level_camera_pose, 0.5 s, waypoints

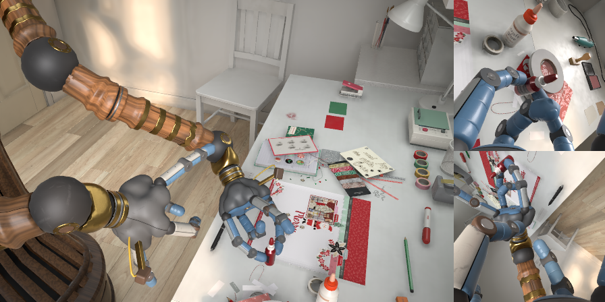R -83 565 547, 54 64 55, -74 5 67, 25, tips 0 -23 179, 146 0 157, 0 22 179, -146 0 157. L 97 700 569, 43 50 -75, 24 -87 -44, 97, tips 0 142 158, 19 0 178, 0 26 113, -19 0 178. Camera 794, 0 59 81, 100 0 0
R479641387554564555426505567025t500500500i500500500m500500500r500500500 L524675392543550425524413456097t500500500i500500500m500500500r500500500

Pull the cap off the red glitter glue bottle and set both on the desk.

R484645391554564554426505567025t500499500m500500499 L503671400516550415510413451096t500500499i487500493r512500493
